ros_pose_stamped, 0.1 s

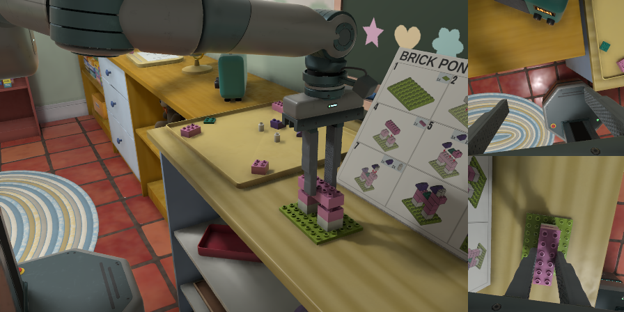R 539 -651 73, 0 0 -100, -100 0 0, 30. L 489 183 317, 0 0 -100, 0 -100 0, 128. Base. Camera 133 -1222 442, 36 84 -41, 91 -41 -5
right_pose: {position: {x: 0.5388, y: -0.6506, z: 0.0728}, orientation: {x: 0.708, y: -0.706, z: -0.001, w: 0.002}}
right_gripper: {position: 0.0303}
left_pose: {position: {x: 0.4892, y: 0.1830, z: 0.3172}, orientation: {x: -1.000, y: 0.000, z: 0.001, w: 0.000}}
left_gripper: {position: 0.1280}
base: {forward: 0.0000, left: 0.0000, turn_left: 0.000}

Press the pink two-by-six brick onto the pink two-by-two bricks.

right_pose: {position: {x: 0.5392, y: -0.6502, z: 0.0716}, orientation: {x: 0.708, y: -0.706, z: 0.000, w: 0.002}}
right_gripper: {position: 0.0000}
left_pose: {position: {x: 0.4889, y: 0.1831, z: 0.3172}, orientation: {x: -1.000, y: 0.000, z: 0.001, w: 0.000}}
